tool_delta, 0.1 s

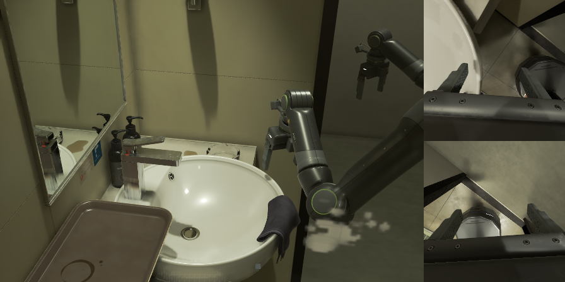R 598 780 1650, 0 100 0, 82 0 57, 110. L 198 760 1139, -11 99 13, 94 6 33, 88. Camera 1704, 0 52 86, 100 0 0

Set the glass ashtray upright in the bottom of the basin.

R500500500500500500500 L540489508502506516492
